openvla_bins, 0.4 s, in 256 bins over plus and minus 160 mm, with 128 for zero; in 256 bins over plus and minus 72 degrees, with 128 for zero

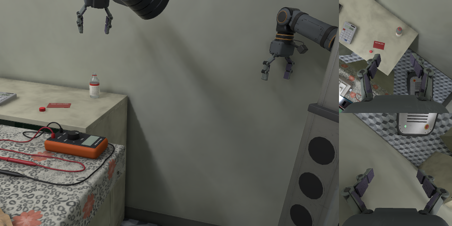R 411 -130 1058, -8 94 35, -89 9 -44, 106. L -268 -298 970, -25 69 68, 90 -9 42, 78. Camera 1102, 8 -93 -35

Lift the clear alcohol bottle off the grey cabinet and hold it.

128 128 128 128 128 128 255 120 95 176 140 127 134 188
